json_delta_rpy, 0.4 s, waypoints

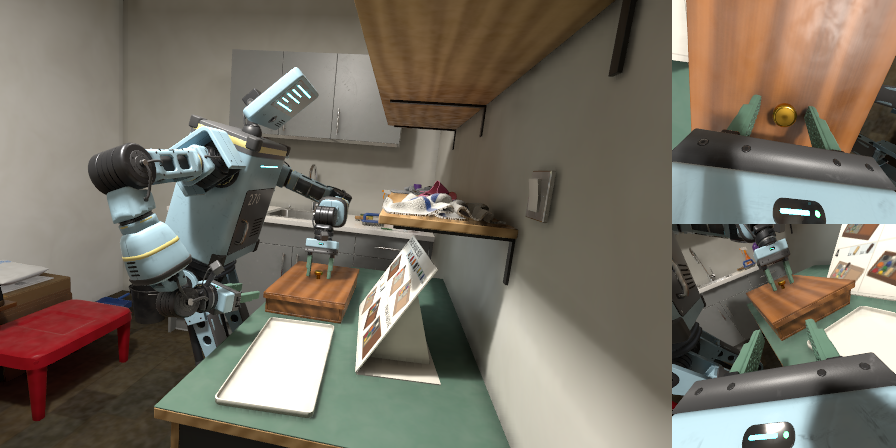R 220 -359 904, 39 91 -12, 92 -40 -6, 59. L 353 -48 885, 1 -24 -97, -100 0 -1, 62. Base. Camera 607 -1270 1259, -17 97 -15, 98 18 9

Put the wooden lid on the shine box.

{"right": {"position": {"x": -0.1, "y": 0.4, "z": 0.5}, "rotation": {"roll": -0.2, "pitch": 0.1, "yaw": 0.6}}, "left": {"position": {"x": 0.0, "y": 0.0, "z": 2.0}, "rotation": {"roll": -0.1, "pitch": 0.9, "yaw": 0.4}}, "base": {"forward": 0.1, "left": -0.1, "turn_left": 0.0}}
